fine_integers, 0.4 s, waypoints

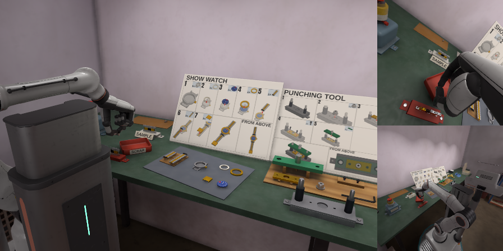R 73 -384 83, 0 -3 -100, 4 -100 3, 0, tips 24 56 155, 26 77 157, 10 64 89, -14 60 80, -31 59 73. Base. Camera -793 345 539, 54 -77 -35, -82 -57 0
7295,-38434,8318,31119,685,5,0,2450,5560,15462,2613,7741,15663,953,6394,8910,-1404,6010,7978,-3084,5930,7254,0,0,0

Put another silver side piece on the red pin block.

6688,-33380,6161,31330,545,-29,85,2549,6083,15220,2713,7148,15360,951,6337,8941,-1424,6047,7938,-3010,5906,7308,-5,-4,3
